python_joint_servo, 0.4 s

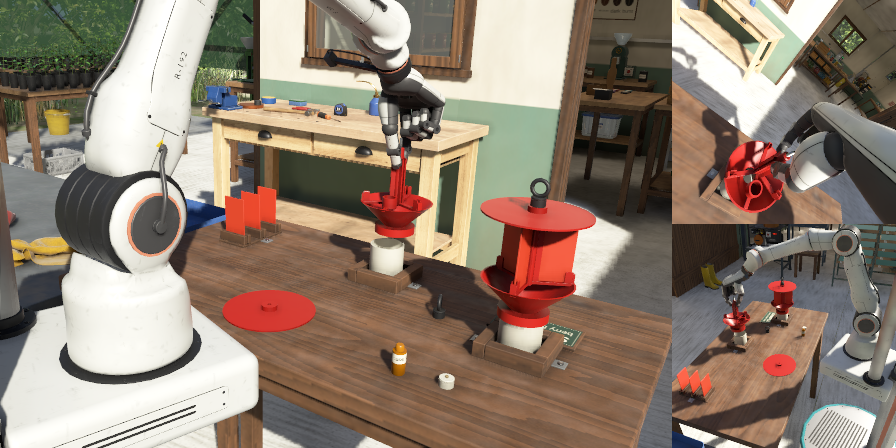R joints -15 17 94 -6 34 -16, 714 196 1126, 5 -3 -100, 94 34 4, 6, tips 24 48 176, 27 86 178, 9 64 89, -14 60 80, -31 59 72. Torso joints 577. Base. Camera -193 -709 1392, 60 74 -31, 78 -62 4
arm.servo_j([-0.258, 0.299, 1.640, -0.110, 0.596, -0.282])
arm.gripper.move(0.006)
arm.move_thumb(0.024, 0.048, 0.176)
arm.move_index(0.027, 0.086, 0.178)
arm.move_middle(0.009, 0.064, 0.089)
arm.move_ring(-0.014, 0.060, 0.080)
arm.move_little(-0.031, 0.059, 0.072)
torso.move(0.577)
base.move(0.000, 0.000, 0.000)

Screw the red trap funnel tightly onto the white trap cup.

arm.servo_j([-0.280, 0.289, 1.707, -0.122, 0.545, -0.241])
arm.gripper.move(0.000)
arm.move_thumb(0.027, 0.081, 0.163)
arm.move_index(0.028, 0.052, 0.163)
arm.move_middle(0.009, 0.065, 0.089)
arm.move_ring(-0.015, 0.060, 0.080)
arm.move_little(-0.030, 0.059, 0.072)
